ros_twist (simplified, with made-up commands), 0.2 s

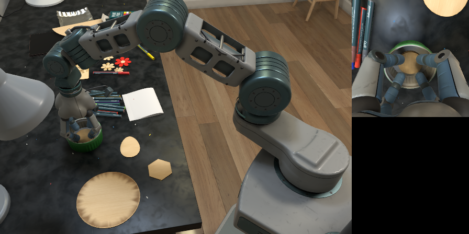R 670 172 47, 0 0 -100, -9 100 0, 40, tips 0 -29 157, 30 0 157, 0 29 157, -29 0 157. Camera 76 542 760, 39 -58 -71, -82 -57 1

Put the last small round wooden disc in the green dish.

twist: {linear: {x: 0.000, y: 0.000, z: 0.007}, angular: {x: 0.00, y: 0.00, z: 0.00}}
gripper: {position: 0.045}
thumb: {thumb_x: 0.000, thumb_y: 0.000, thumb_z: 0.000}
index: {index_x: 0.000, index_y: 0.000, index_z: 0.000}
middle: {middle_x: 0.000, middle_y: 0.000, middle_z: 0.000}
ring: {ring_x: -0.005, ring_y: 0.000, ring_z: -0.001}
